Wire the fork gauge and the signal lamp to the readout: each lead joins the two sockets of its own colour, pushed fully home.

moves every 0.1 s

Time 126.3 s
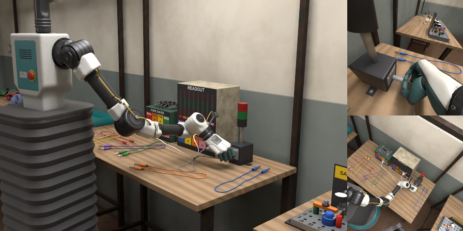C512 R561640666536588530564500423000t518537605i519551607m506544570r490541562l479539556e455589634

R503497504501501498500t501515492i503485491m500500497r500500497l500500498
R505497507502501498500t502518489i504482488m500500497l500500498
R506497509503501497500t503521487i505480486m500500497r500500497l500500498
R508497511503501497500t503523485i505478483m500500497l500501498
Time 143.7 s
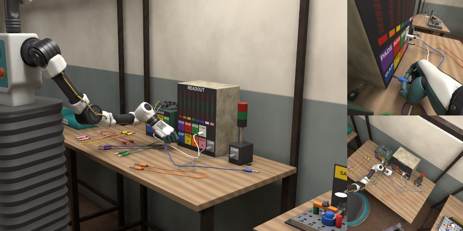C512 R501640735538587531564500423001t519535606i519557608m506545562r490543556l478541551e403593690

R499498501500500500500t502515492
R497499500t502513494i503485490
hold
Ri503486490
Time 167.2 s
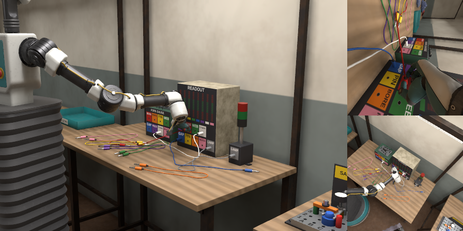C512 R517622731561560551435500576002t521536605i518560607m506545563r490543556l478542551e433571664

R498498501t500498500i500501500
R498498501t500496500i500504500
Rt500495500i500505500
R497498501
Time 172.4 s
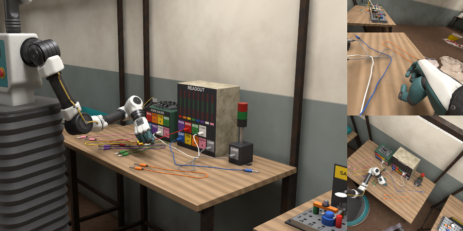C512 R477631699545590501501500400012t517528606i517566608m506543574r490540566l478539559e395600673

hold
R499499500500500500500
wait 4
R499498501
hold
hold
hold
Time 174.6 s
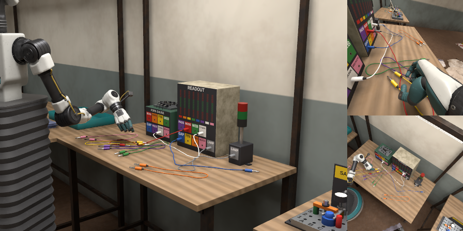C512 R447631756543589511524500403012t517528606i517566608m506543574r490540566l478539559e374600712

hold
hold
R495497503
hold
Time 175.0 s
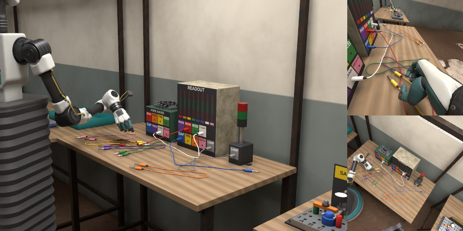C512 R446631757543589511524500403012t517528606i517566608m506543574r490540566l478539559e373600712

hold
hold
hold
R506505500
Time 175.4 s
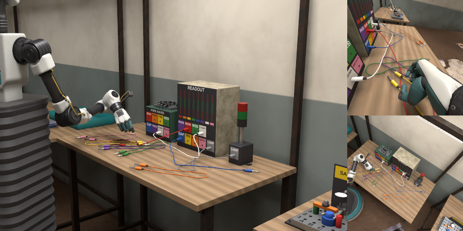C512 R447631756543589511524500403012t517528606i517566608m506543574r490540566l478539559e374600712

R513513501
R519520502500500499500
R521523502
R515525501
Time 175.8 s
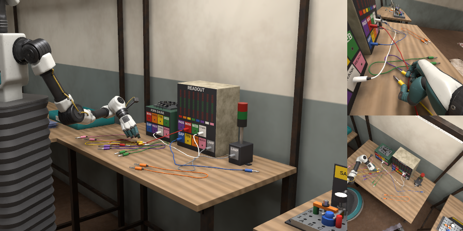C512 R456641757544589510524500403012t517528606i517566608m506543574r490540566l478539559e377598715

R507524500
R500519500
R498512500
hold
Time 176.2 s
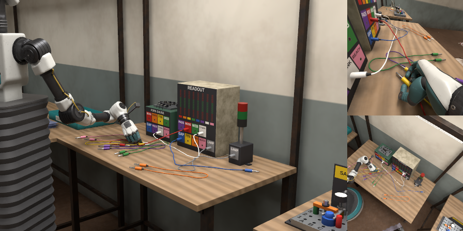C512 R457647757545589510524499403011t517528606i518564607m506543574r490540566l478539559e377598717

R498506498
Ri499502501
R500499500
Ri500501500
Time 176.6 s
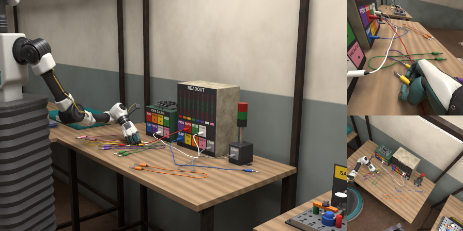C512 R456648757544589511524500403011t517528606i517566608m506543574r490540566l478539559e377598717

R499499500
hold
Rt500504501i500496501
Ri500495500
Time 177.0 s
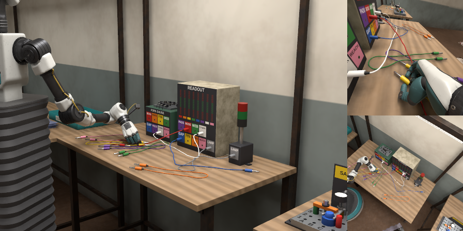C512 R456648757544589511524500403009t518530606i518564608m506544574r490540566l478539559e377598717

R498499499t500504500
Ri501495500
Rt500502500i501495500
Rt499500500i500499500
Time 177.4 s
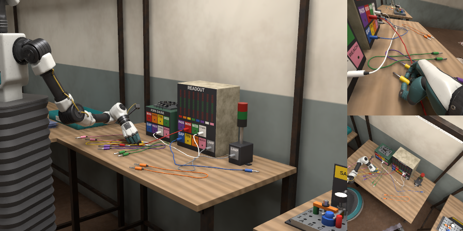C512 R456648757544589511524500403004t518532606i518560608m506543574r490540566l478539559e377598717

Rt500503498i500497498m500500499r500500499
Rt500507496i501493495m500500497r500500497l501500497
Rt501511495i502490494
Rt501507496i502492496m500500497r500500497
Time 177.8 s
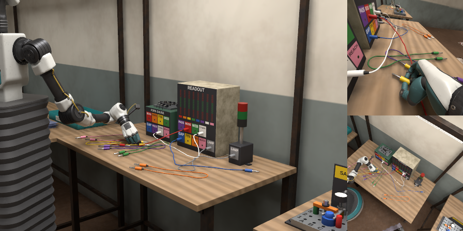C512 R456649757544589511524500403002t518534605i519558606m506544572r490540563l479539557e377598717

Rt501505499i501494499m500500497r500500497l501501498
Rt501503500i501496499m500500497l501501498
Ri500495498m500500497r500500497l500500498
Rm500500497l500500498
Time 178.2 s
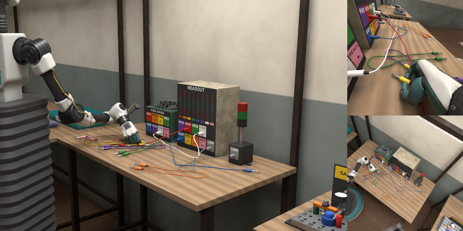C512 R456648757544589511524500403002t518534606i519558608m506544568r490540560l479540554e377598717

R499494499t501505498i501494497m500500497r500501497l500500498
R500484497500499500500t501506497i501493497m500500497l500501498
R504474490500498499500t501508497i501492497m500500497
R510469476501496499500m500501498r499501499l500501499
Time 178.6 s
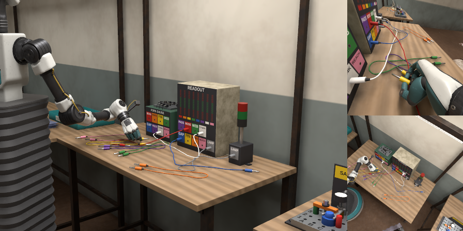C512 R457642754544589512526500403002t518534606i518558608m506544564r490541557l479541552e378598713

R515469462501493499500
R519474454500492499500
R519481454500492498500r500501499l500501499
R516485461501493498500
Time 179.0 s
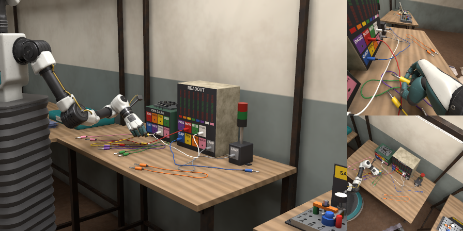C512 R466632736544588518537500407002t518534606i518558608m506545563r490542556l478542551e387594689

R512488470500494499500
R508491480500496500500
R505494488500498500500
R502496495
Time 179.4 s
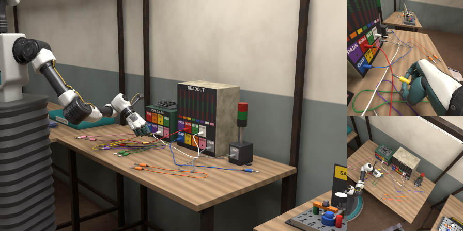C512 R469629728544588520542500409002t518534606i518558608m506545563r490542556l478542551e394585674

hold
hold
hold
B499498500
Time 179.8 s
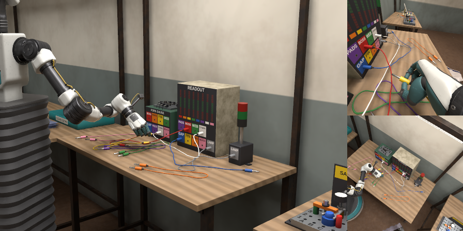C512 R469629728544588520541500409002t518534606i518558608m506545563r490542556l478542551e395585673

B495491501
B490484501
B487479502
B487479502
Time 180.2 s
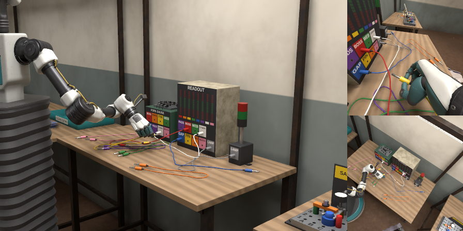C512 R474629722544588520542500409002t518534606i518558608m506545563r490542556l478542551e399585668

B491485501
hold
hold
hold
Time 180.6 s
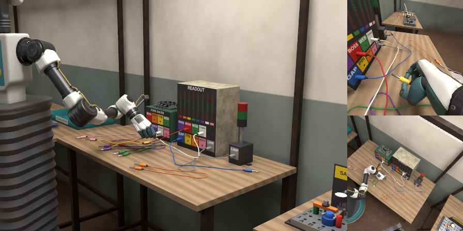C512 R475629720544588520542500409002t518534606i518558608m506545563r490542556l478542551e401585665

hold
hold
hold
hold
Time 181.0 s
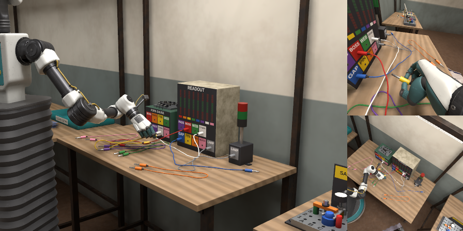C512 R475629720544588520542500409002t518534606i518558608m506545563r490542556l478542551e401585665

hold
hold
hold
hold
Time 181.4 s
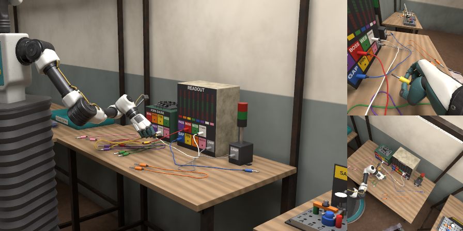C512 R475629720544588520542500409002t518534606i518558608m506545563r490542556l478542551e401585665

hold
R504494494500492499500
R511491487500485499500
R525498478500483499500t502508497i502491495r500501500
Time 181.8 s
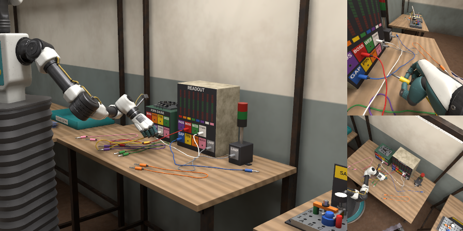C512 R479628716542587526554500416002t518534606i518558608m506545563r490542556l478542551e406577657

R539508474500486500500
R545515486500490500500t502510495i502490494
R543518504500495500500t502512494i502489493
R537521518500498500500t503514492i503486491
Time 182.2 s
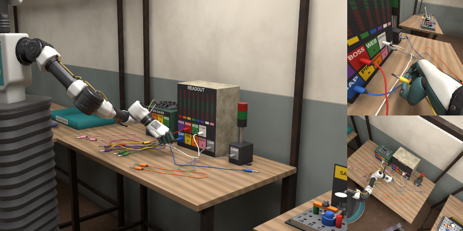C512 R495634711538587531563500423002t518534606i518557608m506545563r490543556l478542551e411571656

R532520525t503516492i504485490
R526517525
R518511521
R510505514t501517491i503484490
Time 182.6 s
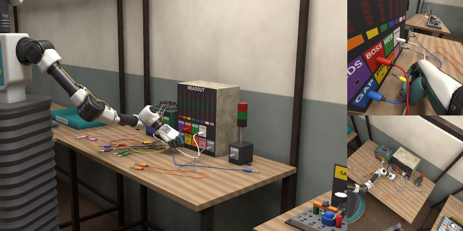C512 R508641721538587531564500423001t518535606i518557608m506545563r490543556l478542551e408583677

R504501507t501515492i503485491m500501499
Rt501511495i502489494r500500499
R499498501t501507497i501492496
hold
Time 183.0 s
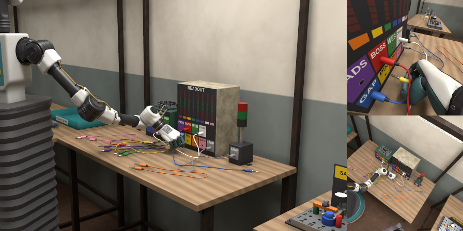C512 R509642722538587531564500423002t517535606i519558608m506546562r490543556l478542551e408584681

hold
hold
hold
R499498500500499500500
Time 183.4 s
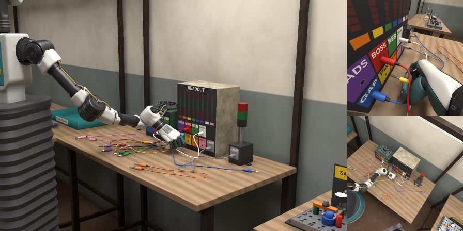C512 R508642722538587531564500423002t517535606i519558608m506546562r490543556l478542551e408584681

hold
R499498500500500500500
hold
R499498502
R501498503
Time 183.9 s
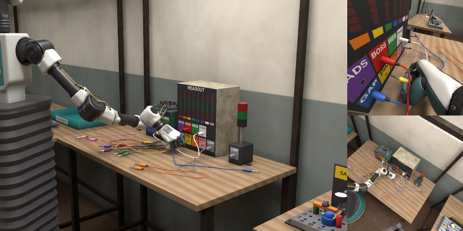C512 R509642722538587531564500423002t517535606i519558608m506546562r490543555l478542551e408584681

R502498505
R502498505
R502498504
R503497503
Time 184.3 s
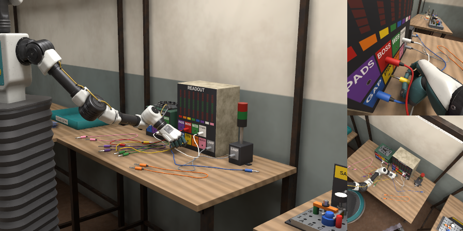C512 R510642724538587532564500423002t517535606i519558608m506546562r490543555l478542551e409584685

R501496502
R499494502
R499493502t502509496i501490495
R499493502t502508496i501491495
